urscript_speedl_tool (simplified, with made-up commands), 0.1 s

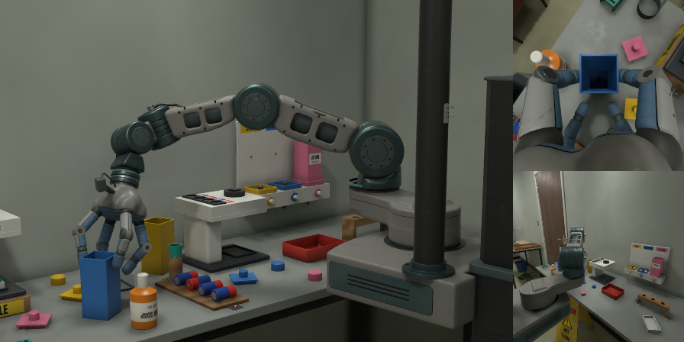R -295 434 1507, -14 88 -45, -49 33 80, 66, tips 0 -48 157, 50 0 157, 0 37 156, -37 0 155. Base. Camera 528, 0 16 99, 100 1 0

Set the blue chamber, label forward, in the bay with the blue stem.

speedl(in_tool([0.000, 0.000, 0.000, 0.00, 0.00, 0.00]), a=5)
rq_move(192)
set_thumb([0.000, 0.000, 0.000])
set_index([0.000, 0.000, 0.000])
set_middle([0.000, 0.000, 0.000])
set_ring([0.000, 0.000, 0.000])
set_base([0.000, 0.000, 0.00])
